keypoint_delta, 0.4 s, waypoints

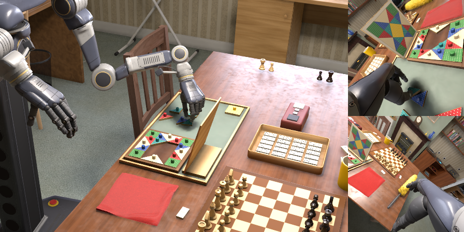R -294 662 1070, 0 100 0, 97 0 -25, 96, tips 15 -12 123, 21 106 124, 4 106 125, -13 107 122, -28 104 102. L 76 972 1651, 0 100 0, -47 0 89, 14, tips 15 -27 124, 15 -68 125, 6 -43 74, -10 -40 66, -21 -39 59. Base. Camera 1024, 1 51 86, 100 -2 0

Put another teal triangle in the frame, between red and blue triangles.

R500500500 L497504466508481571513499566t500500500i501500500m500500500r500500500l500500500 B500500500
